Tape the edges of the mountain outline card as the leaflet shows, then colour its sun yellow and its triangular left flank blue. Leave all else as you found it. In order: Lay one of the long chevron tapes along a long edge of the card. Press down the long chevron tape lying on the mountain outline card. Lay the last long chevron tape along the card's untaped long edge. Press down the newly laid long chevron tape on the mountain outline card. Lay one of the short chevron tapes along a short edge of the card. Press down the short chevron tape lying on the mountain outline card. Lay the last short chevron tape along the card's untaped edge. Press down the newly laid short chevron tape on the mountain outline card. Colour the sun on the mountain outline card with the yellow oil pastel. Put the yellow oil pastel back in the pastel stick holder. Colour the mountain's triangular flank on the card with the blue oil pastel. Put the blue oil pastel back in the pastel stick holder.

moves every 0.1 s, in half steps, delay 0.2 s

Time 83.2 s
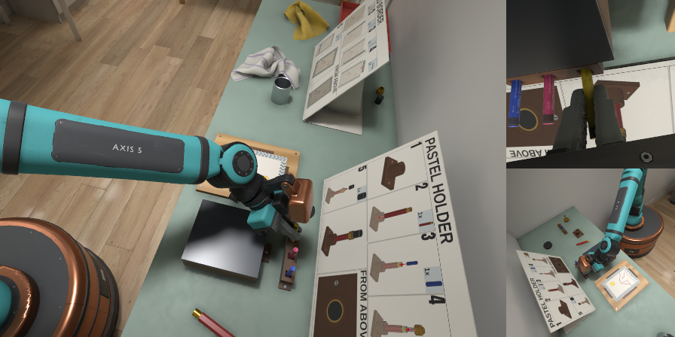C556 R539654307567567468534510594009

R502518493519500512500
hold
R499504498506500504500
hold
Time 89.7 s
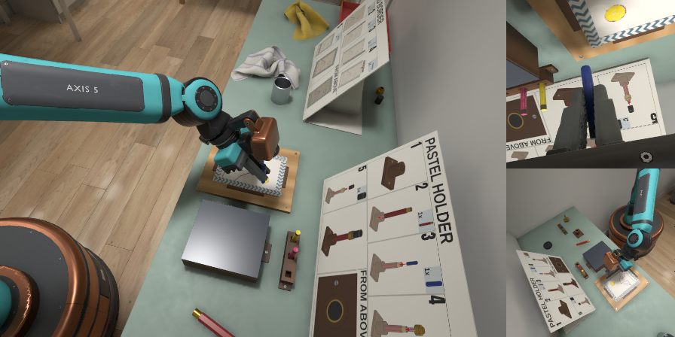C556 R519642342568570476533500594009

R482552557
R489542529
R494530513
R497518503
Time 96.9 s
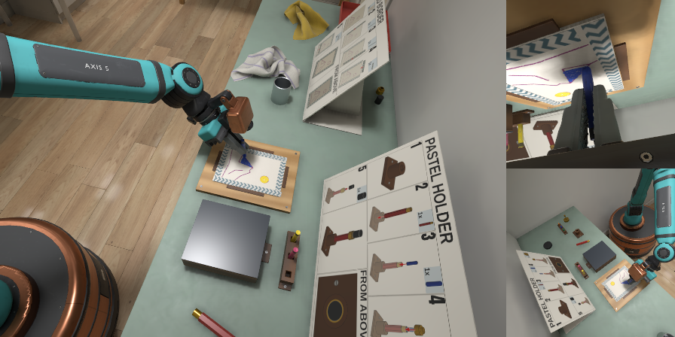C556 R509655367569568476533500594008

R491500475
R491500475
R494498477
R496482482
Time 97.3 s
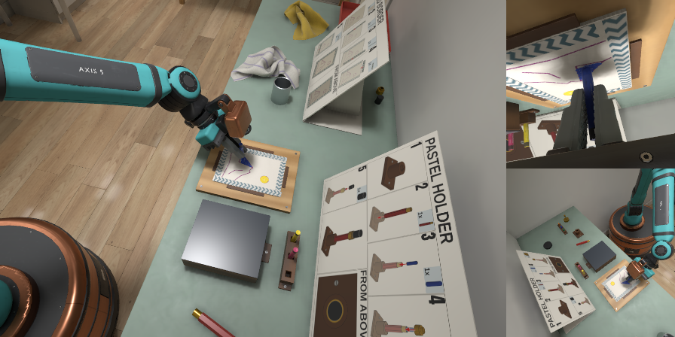C556 R508655364569568477533499594009

R500462481
R509446465
R521438440501500502500
R534446411501500504500
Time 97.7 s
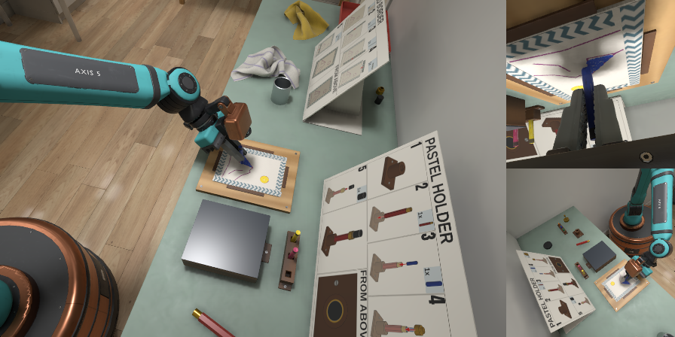C556 R507653361568569476533500594009

R544456391502500506500
R547464381502500506500
R547468381502500506500
R541472394502500506500
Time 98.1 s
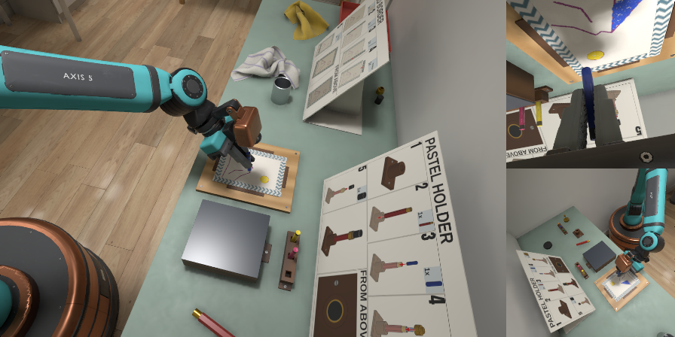C556 R513645348567570476533500594009

R533478412
R522484441501500504500
hold
R504492486
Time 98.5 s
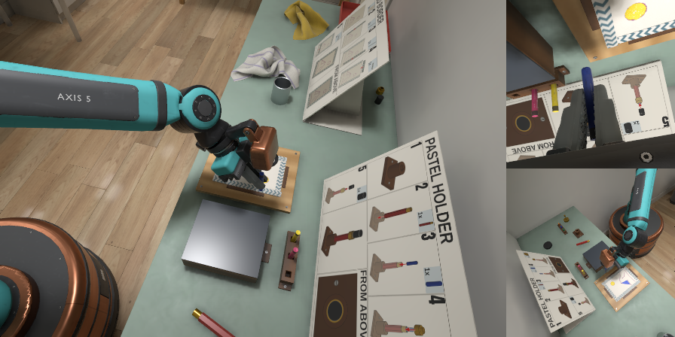C556 R519642332565573477533500594009

hold
hold
hold
R490502520499500498500
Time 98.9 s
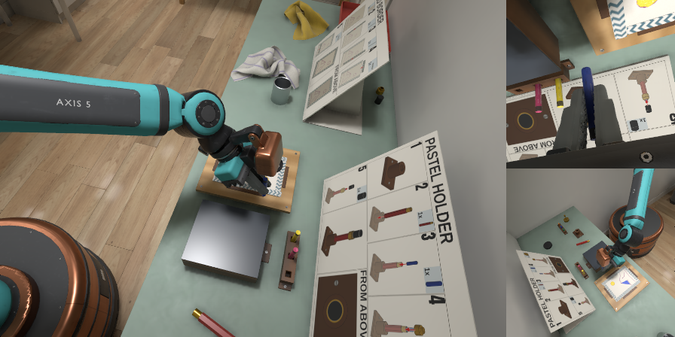C556 R520641330564573477533500594009

R484506546
R473512581499500496500
R468516607498500494500
R460520628499500492500
R457524638499500492500
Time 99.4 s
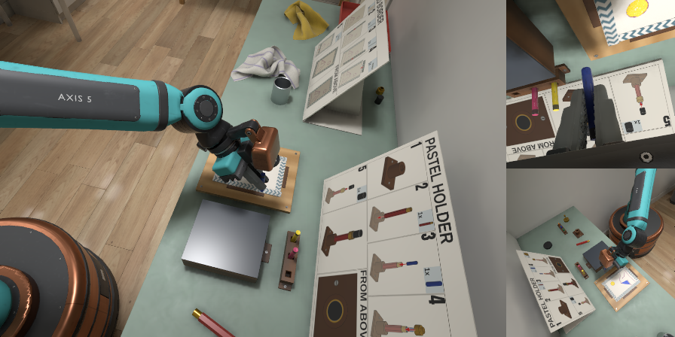C556 R519642335565573477533501594009

R458526638
R460530627498500494500
R470540595
R478546559499498496500
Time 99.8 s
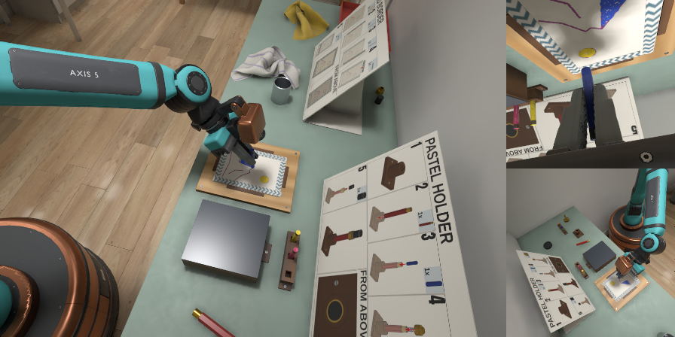C556 R513646355567570476534500594009

R489540527
R494530508
R497518503
R498510501
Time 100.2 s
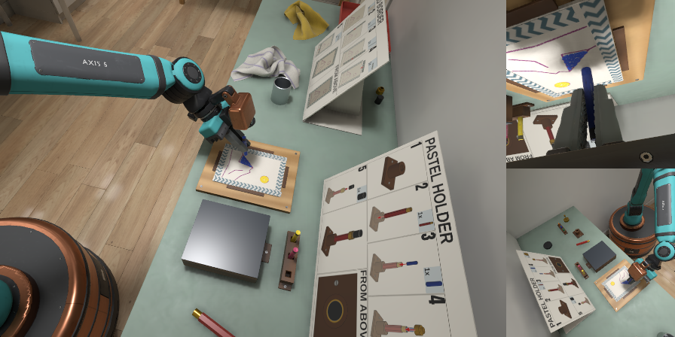C556 R509652367569568475533500594009

hold
hold
R497500499
hold
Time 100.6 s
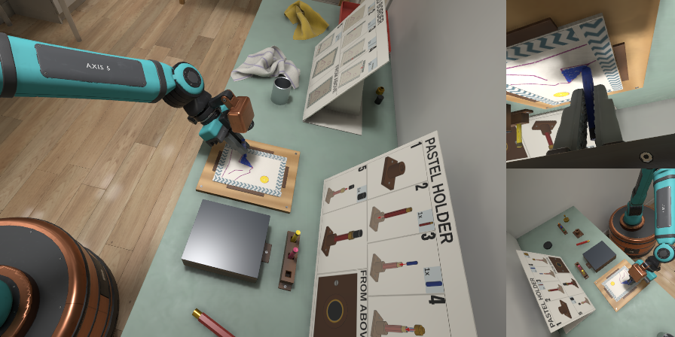C556 R509655367569568476533500595009

hold
R496500495
R492500490500500500500
R490500484
R489500481
R489500481
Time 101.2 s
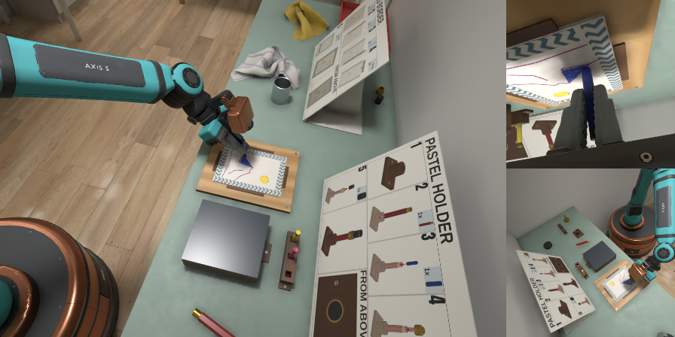C556 R509655367570568476533500595009

R491500480
R491500480
R492500482
R491500480
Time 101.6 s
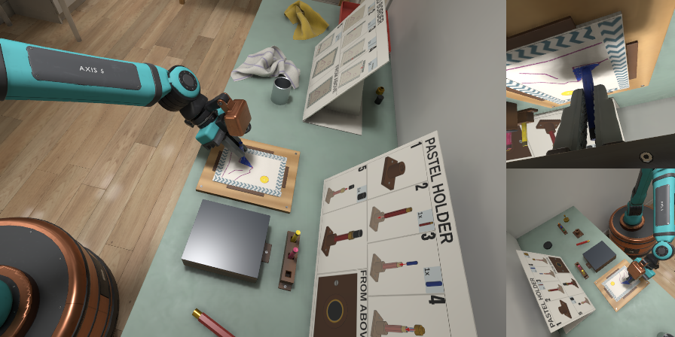C556 R508655365570568476532500595009

R492498482
R492482484
R497462484
R509446465501502502500
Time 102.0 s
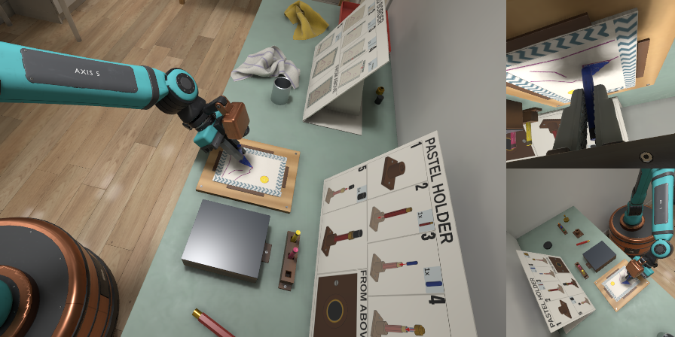C556 R507655362570568476532500595009

R523440439
R538448408501500504500
R546456390502500506500
R549462381503500508500
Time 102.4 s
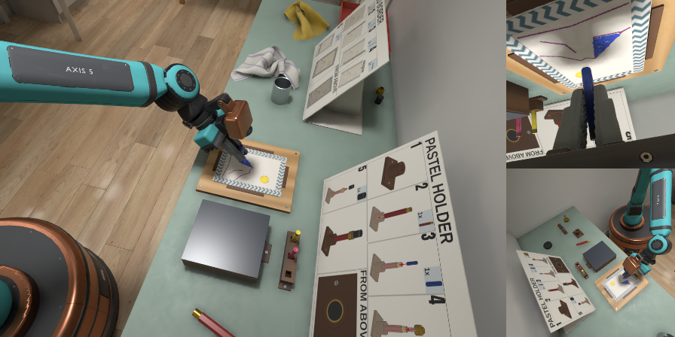C556 R508649356568569476533500594009

R549468381
R543474394502500506500
R537478411501500504500
R524482441
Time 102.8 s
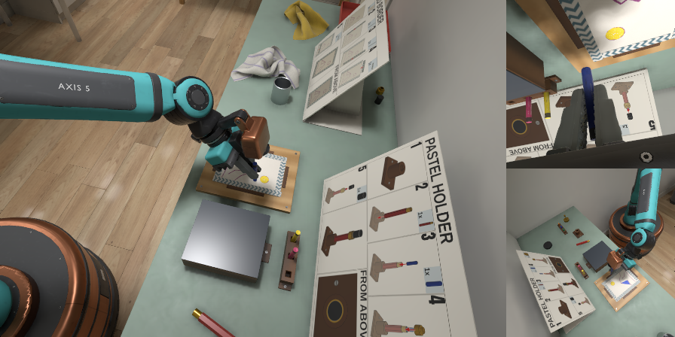C556 R516643339566572477533500594009

R512488466
hold
hold
hold
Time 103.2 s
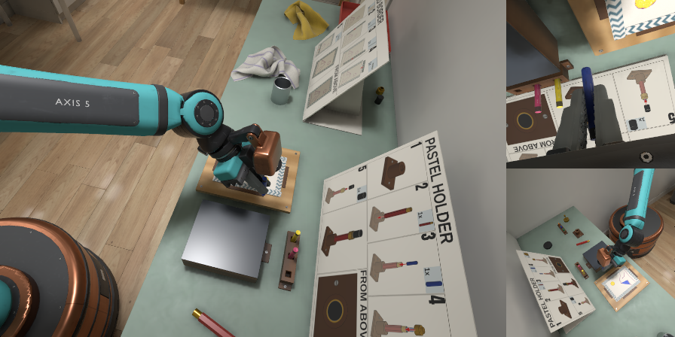C556 R520641330565573477533500594009

hold
R505494477498500501500
R513490451496500499500
R524484417492500496500
R531480394490500495500
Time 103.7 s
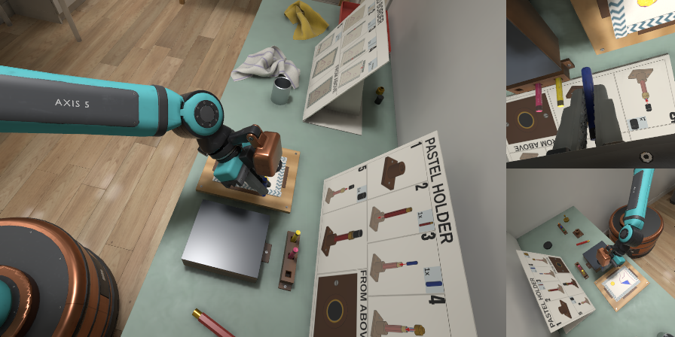C556 R520641329565573477533500594009

R536478377487500494500
R539478368485502495500
R540480365485502495500
R540488367485502495500
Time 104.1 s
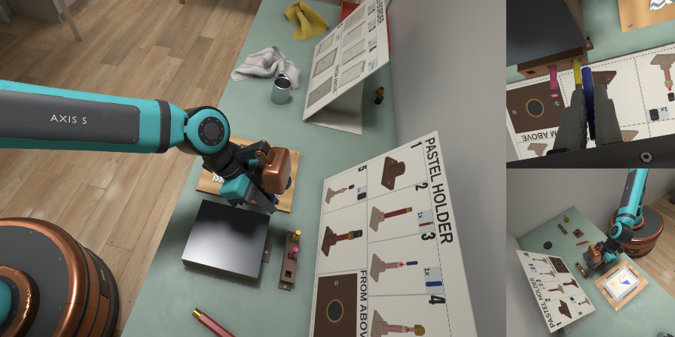C556 R525639316566571474533504594009

R535516384485500495500
R530548406488500496500
R522568437
R514570463
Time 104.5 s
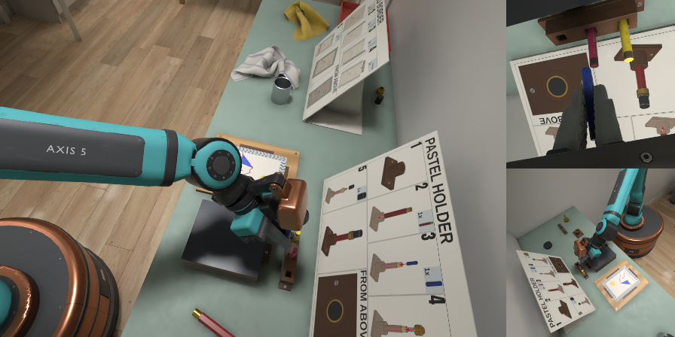C556 R531638296567567469534510594009

R506560481
R501544491
R497530497
R496520501
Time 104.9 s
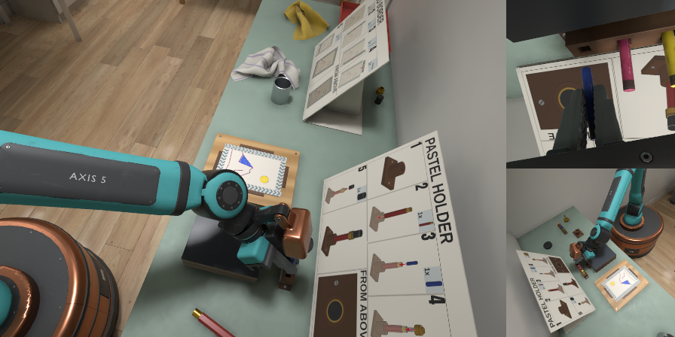C556 R534648288568565466534513593009

R495512504
R494506506
R496506501506500504500
R501508496513500508500
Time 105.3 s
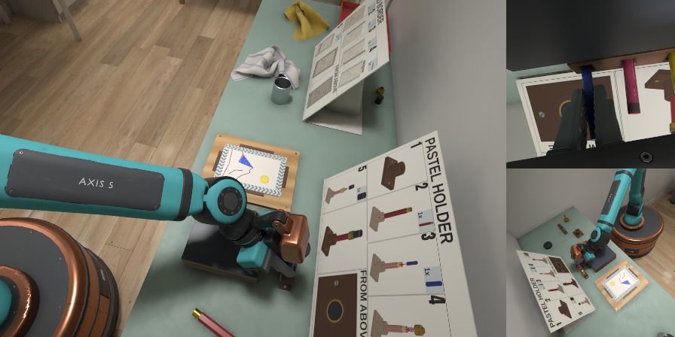C556 R534652288568565466534513593009

R505514490522500513500
R505518490527500516500
R505520490526500514500
R504518492520500510500
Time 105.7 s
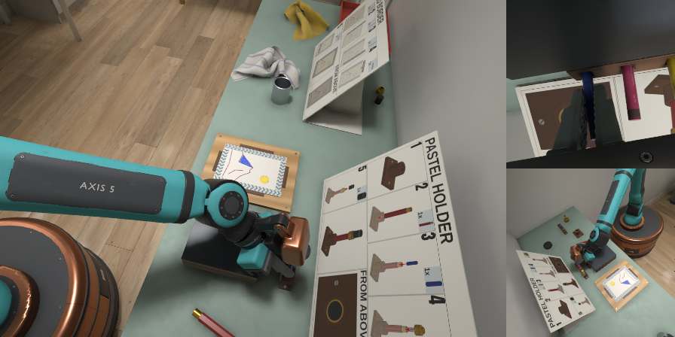C556 R534654288566569470533510594009

R502510495513500506500
hold
hold
hold
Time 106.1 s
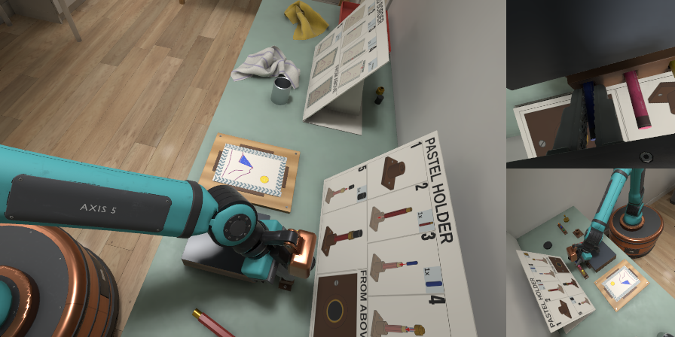C556 R534657287561576478533500594009

hold
hold
R501498497499500498515
hold
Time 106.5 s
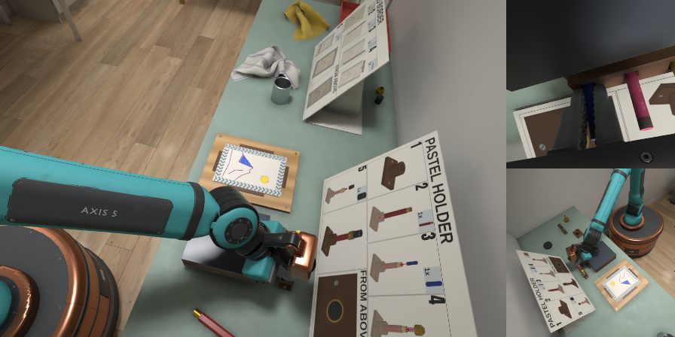C556 R534657287560577479533500594009

hold
hold
hold
hold
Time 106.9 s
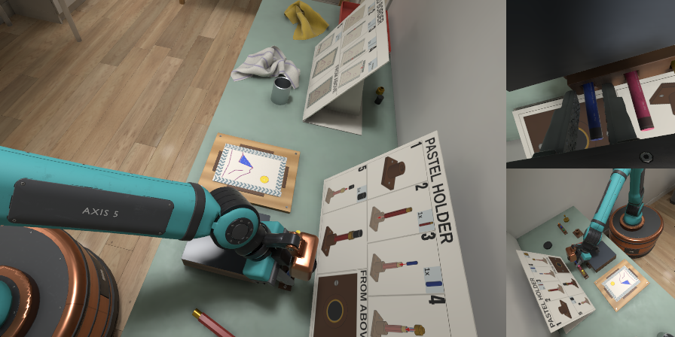C556 R535658287560577479533500594024

R482480504499500498500
R467460509
R441434520499500496500
R422416532498500494500
R405412548498500494500
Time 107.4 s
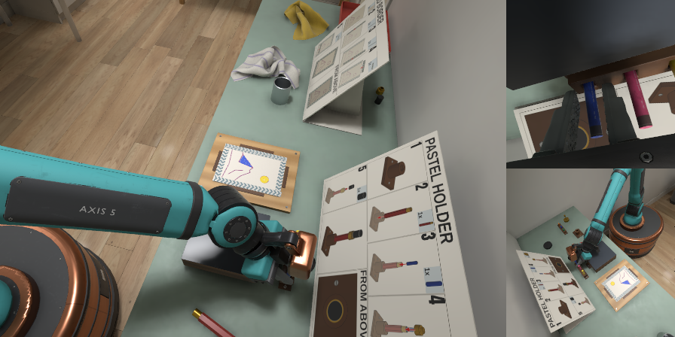C556 R533656287561577479533500594024

R392416561498500494500
R387420569498500494500
R383424573498500494500
R387426571498500494500
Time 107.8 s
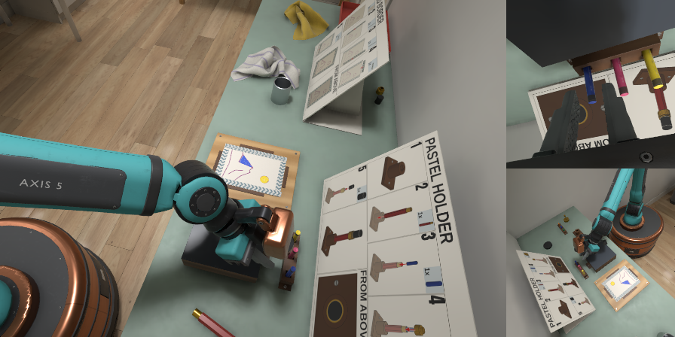C556 R521644294563575478533500594024

R392432567498500494500
R409442555498500494500
R428456542
R454472527
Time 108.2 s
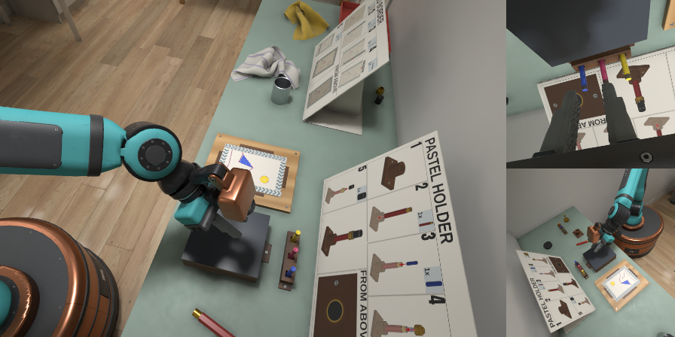C556 R504633305565572477533500594024

hold
hold
hold
hold
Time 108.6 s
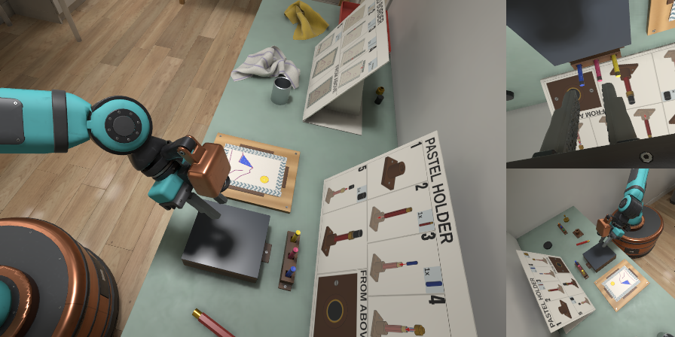C556 R495628310567571476533500594024

R497496499
hold
R497496499
hold
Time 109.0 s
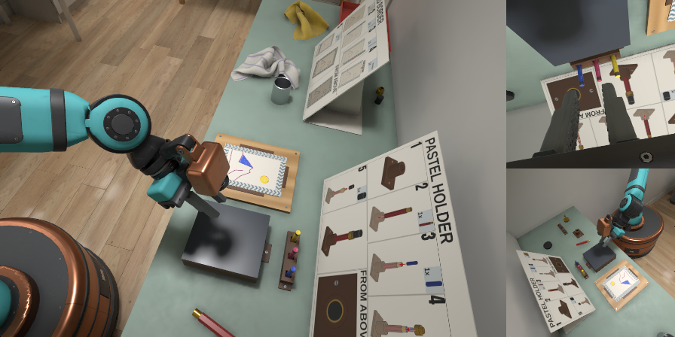C556 R495627310566571477533500594024

hold
hold
hold
hold
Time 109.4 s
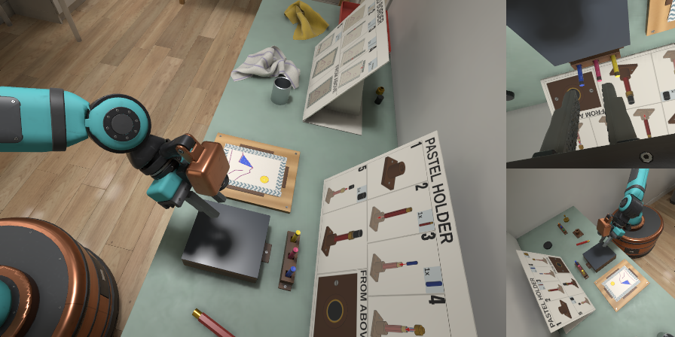C556 R495627310566571477533500594024

done
